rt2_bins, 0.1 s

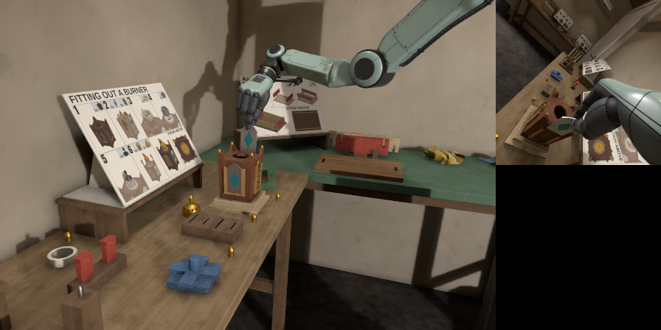R 668 -183 245, 21 16 -96, 25 95 21, 0, tips 20 47 148, 22 64 150, 8 54 76, -14 51 67. Base. Camera 442 909 455, 19 -94 -30, -98 -21 2

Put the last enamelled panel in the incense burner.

0 128 130 125 128 128 128 255 128 128 128 128 128 128 128 128 128 128 128 128 128 128 128
